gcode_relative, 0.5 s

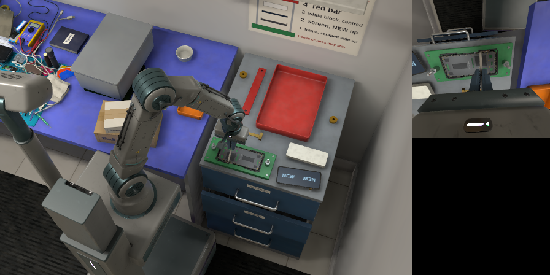R 376 -232 81, 1 0 -100, -9 100 0, 4. Base. Camera -461 -603 1689, 44 25 -86, 43 -90 -4

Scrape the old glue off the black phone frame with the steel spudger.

G91 G1 X0.7 Y-13.9 Z-1.0 A0.0 B0.0 C0.0 S0.2
